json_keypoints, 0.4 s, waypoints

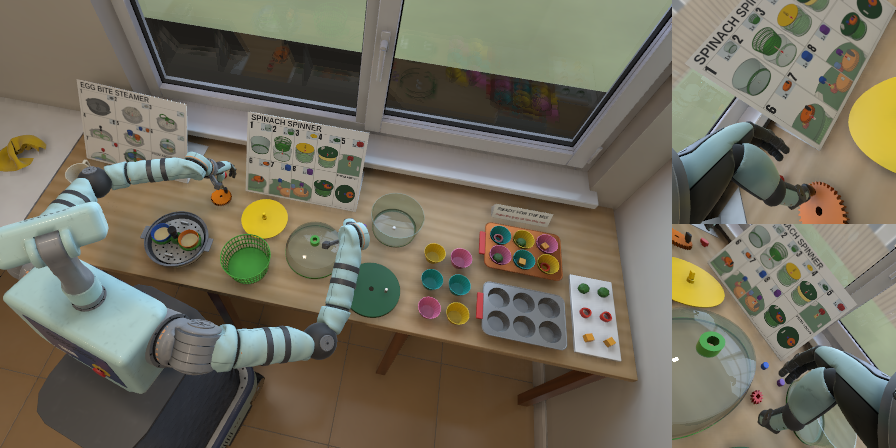R 597 -374 137, 0 -1 -100, 92 39 0, 48, tips 13 9 105, 18 70 106, 3 69 105. L 634 110 98, -1 0 -100, -100 6 1, 46, tips 13 -10 105, 18 -68 105, 3 -67 105. Base. Camera -41 -602 1354, 47 20 -86, 44 -90 3
{"right": {"points": [597.1, -372.8, 257.2, 566.1, -387.2, 137.3, 628.4, -360.8, 137.1], "thumb": [12.6, 9.5, 104.5], "index": [17.8, 70.1, 105.7], "middle": [3.4, 69.3, 105.2]}, "left": {"points": [635.2, 110.0, 217.9, 601.1, 111.9, 98.3, 666.6, 108.0, 97.5], "thumb": [12.9, -9.6, 104.6], "index": [17.5, -68.3, 105.4], "middle": [3.4, -67.2, 105.2]}, "base": [0.0, 0.0, 0.000]}

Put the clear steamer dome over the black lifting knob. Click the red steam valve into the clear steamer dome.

{"right": {"points": [567.9, -269.6, 256.7, 538.2, -286.3, 136.9, 596.4, -253.0, 136.6], "thumb": [12.6, 9.2, 104.5], "index": [17.9, 70.6, 105.7], "middle": [3.3, 69.5, 105.2]}, "left": {"points": [696.5, 185.9, 187.0, 667.6, 193.9, 67.1, 725.0, 178.5, 66.9], "thumb": [12.9, -13.9, 104.6], "index": [17.5, -64.9, 105.3], "middle": [3.4, -65.5, 105.2]}, "base": [-0.1, 0.1, 0.000]}
